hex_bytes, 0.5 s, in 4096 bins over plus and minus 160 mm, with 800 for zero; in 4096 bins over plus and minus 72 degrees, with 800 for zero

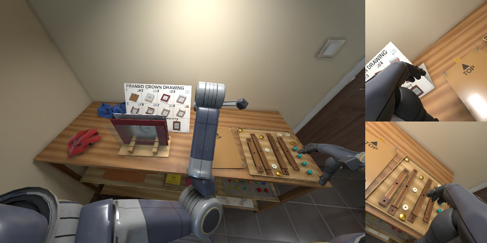R 472 432 203, 0 100 0, 11 0 99, 96, tips 15 -12 123, 21 106 124, 4 106 125, -13 107 122, -28 104 102. L 95 383 381, 0 100 0, -11 0 -99, 96, tips 15 12 123, 21 -106 124, 4 -106 125, -13 -107 122, -28 -104 102. Base. Head 6 45. Camera 1430, 0 71 71, 100 0 0

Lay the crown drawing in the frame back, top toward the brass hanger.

8028007FF8008008000008008008008008008008008008008008008008008008007FF8007FF800800800000800800800800800800800800800800800800800800800B356CC880800800
